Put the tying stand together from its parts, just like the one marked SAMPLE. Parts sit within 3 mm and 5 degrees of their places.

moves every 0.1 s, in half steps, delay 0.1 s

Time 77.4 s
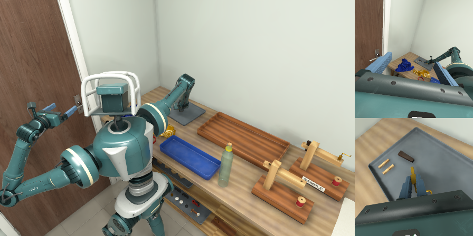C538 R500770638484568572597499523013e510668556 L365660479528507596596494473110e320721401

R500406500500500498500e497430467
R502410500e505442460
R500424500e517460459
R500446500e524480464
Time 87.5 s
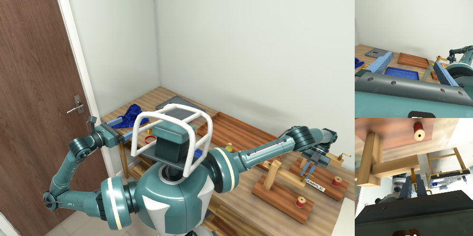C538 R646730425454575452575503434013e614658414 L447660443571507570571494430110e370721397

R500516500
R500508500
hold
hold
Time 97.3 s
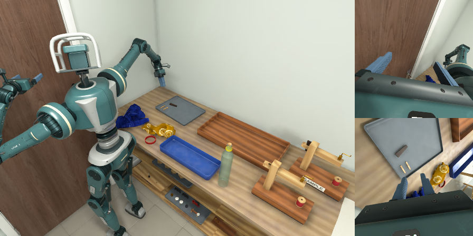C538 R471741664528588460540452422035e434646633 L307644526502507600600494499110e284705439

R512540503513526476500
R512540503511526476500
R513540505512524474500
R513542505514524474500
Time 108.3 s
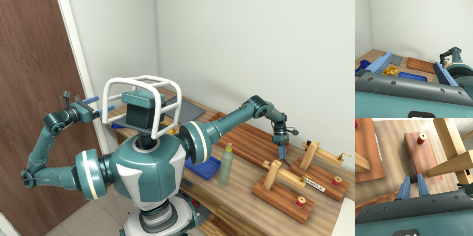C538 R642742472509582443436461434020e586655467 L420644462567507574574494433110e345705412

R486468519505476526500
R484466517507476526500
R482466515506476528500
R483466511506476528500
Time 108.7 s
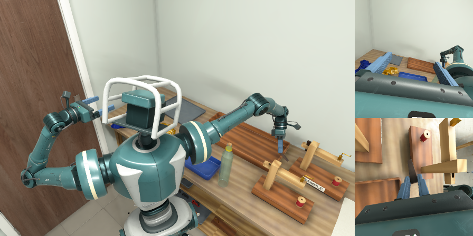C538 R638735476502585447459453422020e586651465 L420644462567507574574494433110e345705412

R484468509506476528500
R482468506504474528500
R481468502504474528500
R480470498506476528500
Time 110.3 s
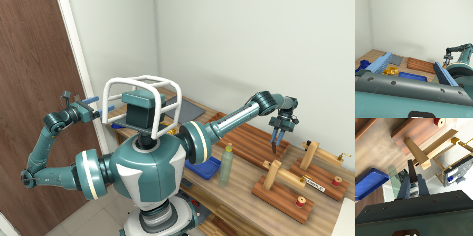C538 R621713465469581450559475423020e586639448 L420644462567507574574494433110e345705412

R480494461505476526500
R483502464505478524500
R488508471504484519500
R492512482501490513500
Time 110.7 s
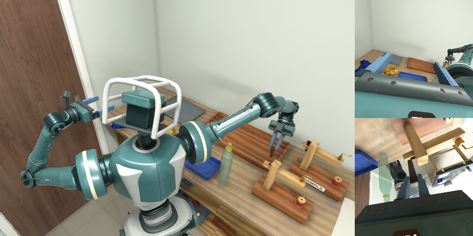C538 R617714457463576447573489433020e586638443 L420644462567507574574494433110e345705412

R496512491
R499508496500498502500
R498504498
hold
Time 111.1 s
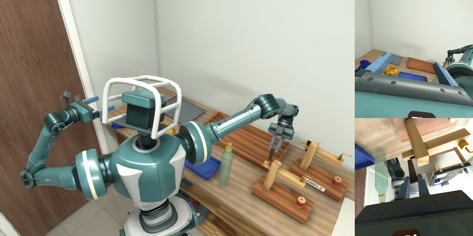C538 R616715455462575446575491435020e586639443 L420644462567507574574494433110e345705412

hold
hold
R502504492
R501510486
R501512484
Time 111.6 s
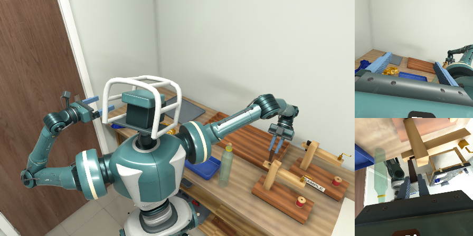C538 R616716454462575446575491435020e586639442 L420644462567507574574494433110e345705412

R501510484e503504486
R500510490
R500512498
R500512500
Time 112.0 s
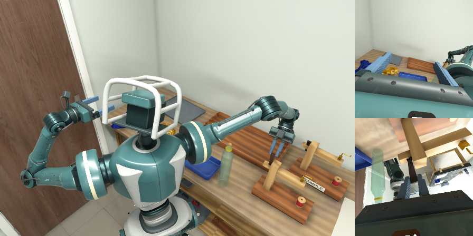C538 R617719452462575446575491435020e587640440 L420644462567507574574494433110e345705412

R500510500
R500508500
R500508500
hold
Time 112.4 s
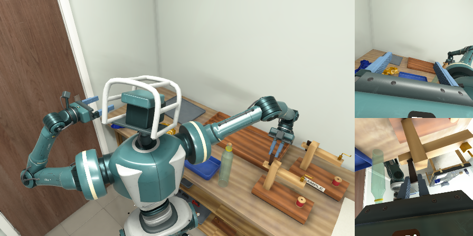C538 R616720452462575446575491435020e587640441 L419644462567507574574493433110e345705412

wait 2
R500502498
R502496498
R500496498
hold
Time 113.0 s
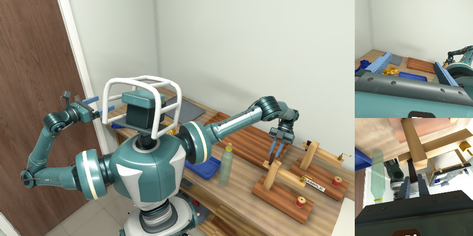C538 R617719452462575446575491435020e587640441 L420644462567507574574494433110e345705412

R498502500
hold
R500504500
R500506500
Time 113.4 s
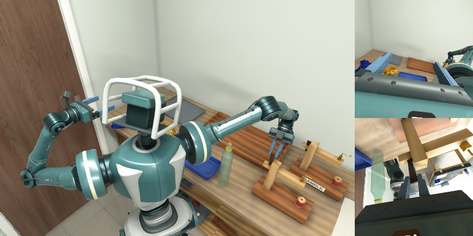C538 R616720452462575446575491435020e587640441 L420644462567507574574494433110e345705412

R500506500
R500504500
hold
hold
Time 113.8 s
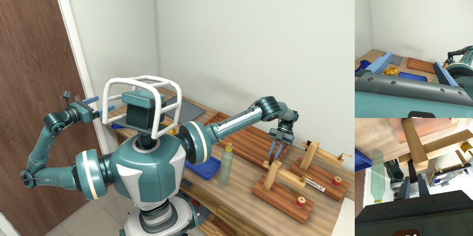C538 R616721451462575446575491435020e587640441 L420644462567507574574494433110e345705412

hold
R500514500
R498526500
R498524500
R500516500
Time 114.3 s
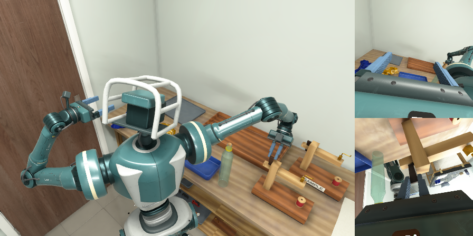C538 R616725451462575446575491435020e588642442 L420644462567507574574494433110e345705412

R500510500
hold
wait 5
R498500502
hold
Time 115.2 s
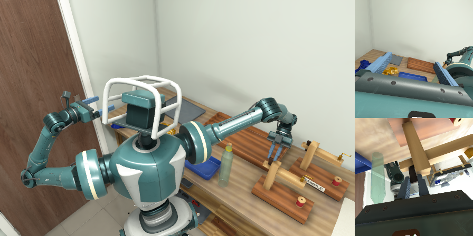C538 R616726451462575446575491435020e589643442 L420644462567507574574494433110e345705412

hold
R500500500
hold
R500500500500500500530
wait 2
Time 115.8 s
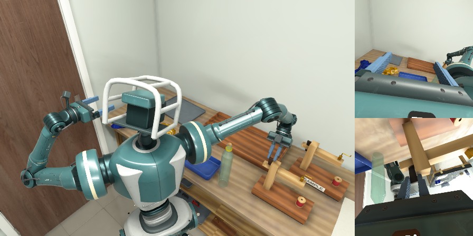C538 R616726452462575446575491435027e589643442 L420644462567507574574494433110e345705412

hold
hold
hold
hold
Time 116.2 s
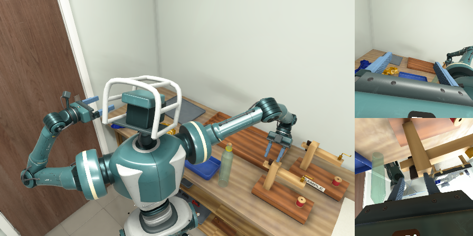C538 R616726452462575446575491435050e589643442 L420644462567507574574494433110e345705412

hold
R503494497503500503500
R506490491507500508500
R512492482513500515500
R515498477518500520500
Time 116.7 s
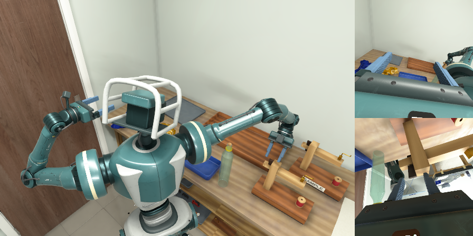C538 R618724450458576450576498435050e589643440 L420644462567507574574494433110e345705412

R515502477518500520500
R515504479516500520500
R512510484510500512500
R503514495
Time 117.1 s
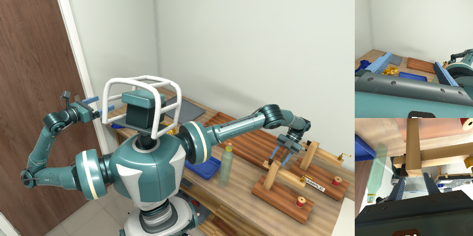C538 R621725445448575459575516435050e591648436 L420644462567507574574494433110e345705412

R500512500
R500510500500500500500
hold
hold
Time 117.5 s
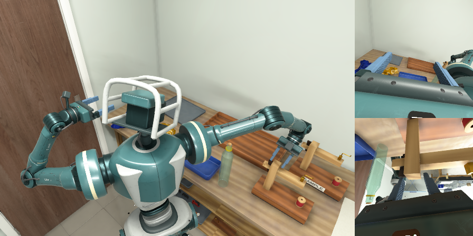C538 R621727445448574459575517435050e592649437 L420644462567507574574494433110e345705412

hold
R495500505
R488498510
R485496513
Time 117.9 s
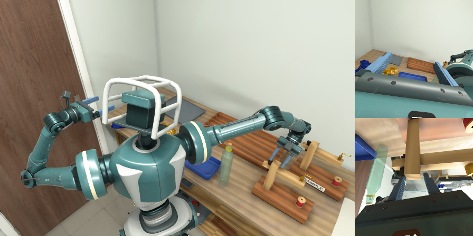C538 R619727446448575459575517436050e592649437 L420644462567507574574494433110e345705412

R485494513
R488496510
R490500506
R495500505
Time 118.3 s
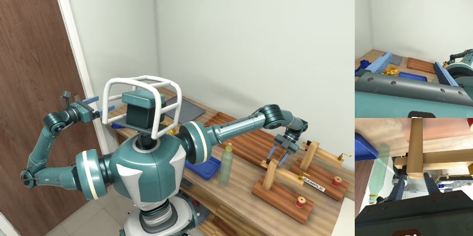C538 R617727448448575458575516435051e591647437 L420644462567507574574494433110e345705412

R497500503
R500500500
R505502497
R505502495
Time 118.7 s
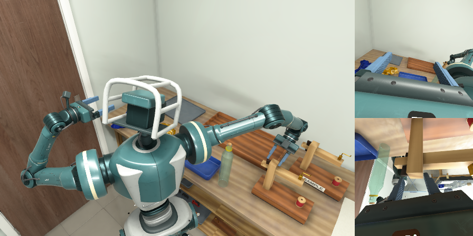C538 R618727447448575458575516435050e591647437 L420644462567507574574494433110e345705412

R505500495
R505496495
R505490495
R508478493
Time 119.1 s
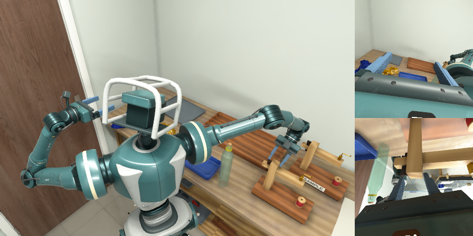C538 R619726446448574459575516435050e591648437 L420644462567507574574494433110e345705412

R508472493
R505482495
R502494498
hold
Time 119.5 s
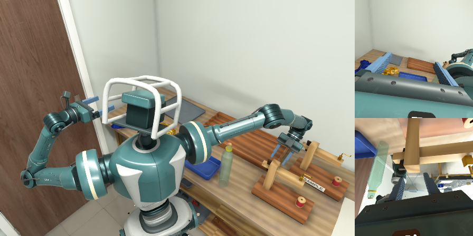C538 R620722445448575459575516435050e590646436 L420644462567507574574494433110e345705412

hold
R496486499
R490468500498498498500
R484448501
R477434501
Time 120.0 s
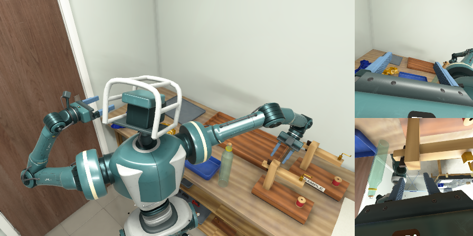C538 R618717445449575458575515436050e588641434 L420644462567507574574494433110e345705412

R475426501
R475428501e468450497
R479440502e472458506
R485456505
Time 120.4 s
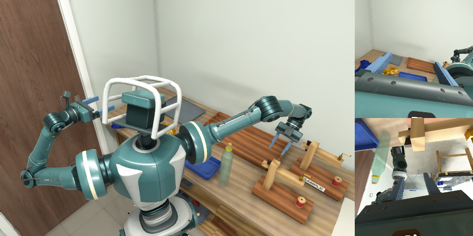C538 R614703446449575458575515436050e583633433 L420644462567507574574494433110e345705412

R493478503
hold
hold
hold
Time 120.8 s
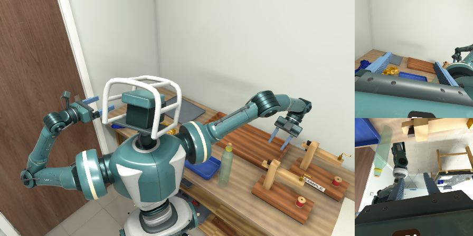C538 R612698446449575458575515436050e580629433 L420644462567507574574494433110e345705412

hold
hold
hold
hold
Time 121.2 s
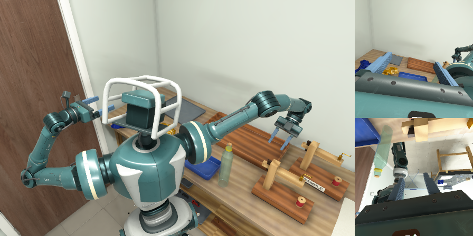C538 R612698446449575458575515436050e580629433 L420644462567507574574494433110e345705412

hold
hold
hold
hold
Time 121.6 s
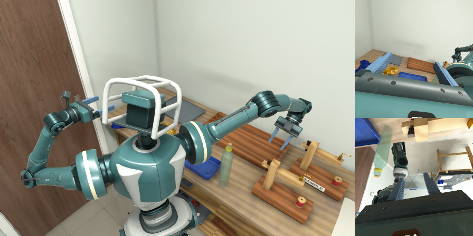C538 R612698446449575458575515436050e580629433 L420644462567507574574494433110e345705412

done
